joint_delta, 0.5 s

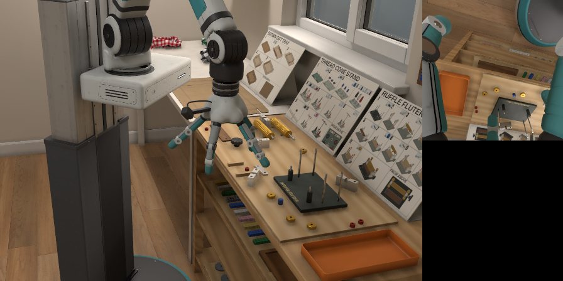R joints 31 19 117 0 44 -122, 455 -241 287, 0 0 -100, -2 100 0, 153, tips 0 -85 147, 113 -37 129, 50 68 147, -50 68 147, -113 -37 129. Torso joints 767. Base. Camera 838 -1255 792, -35 85 -40, 92 39 3

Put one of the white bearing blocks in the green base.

R368414624505461566465t500515500i500500500m489483500r511483500l500500500 B500500500
